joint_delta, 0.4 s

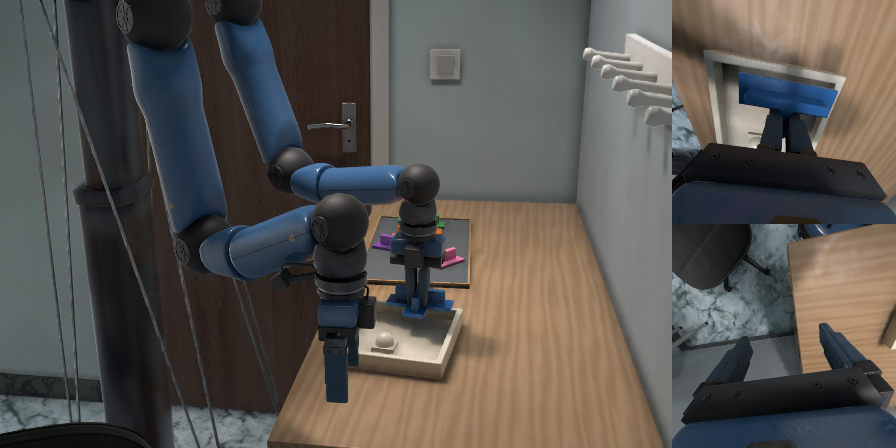R joints 36 8 107 0 -115 -36, 399 -446 135, 0 0 -100, 0 100 0, 94. L joints -31 17 83 0 -101 -68, 476 -23 72, 0 0 -100, 99 -15 0, 12. Torso joints 745. Base. Camera 560 -1437 682, -16 94 -31, 99 16 -2

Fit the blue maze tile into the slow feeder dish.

L503499463500539497488 B500500500
